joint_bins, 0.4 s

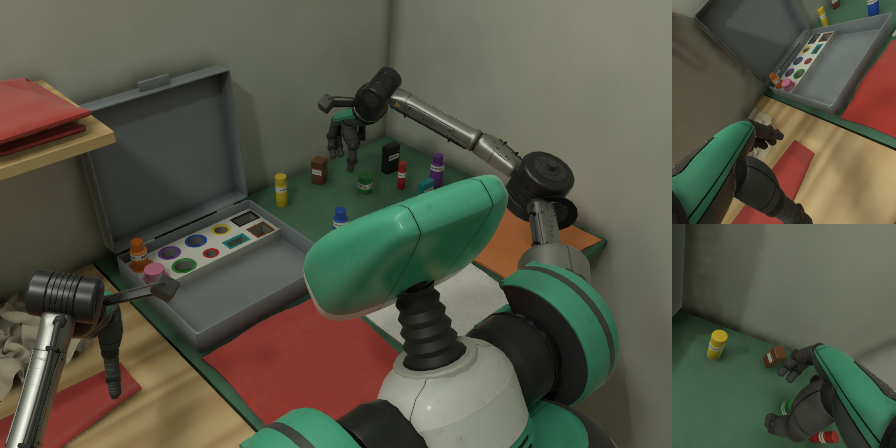R joints 134 52 -86 74 -105 77 -142, 741 -347 111, 2 5 -100, 96 -27 0, 50, tips 15 14 124, 24 79 125, 6 79 125, -10 41 66, -21 39 60. L joints 109 85 -44 125 100 -86 19, 491 273 131, -1 0 -100, -92 40 1, 96, tips 15 12 123, 21 -106 124, 4 -106 125, -13 -107 122, -28 -104 102. Torso joints 27. Base. Camera -194 457 789, 63 -53 -56, -64 -77 0

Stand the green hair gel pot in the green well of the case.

119 137 126 110 127 116 101 132 128 128 128 128 128 128 128 128 128 128 128 128 128 128 128 128 128 128 128 127 128 128 255 128 128 128 128 128 128 128 128 128 128 128 128 128 128 128 128 128 128 128
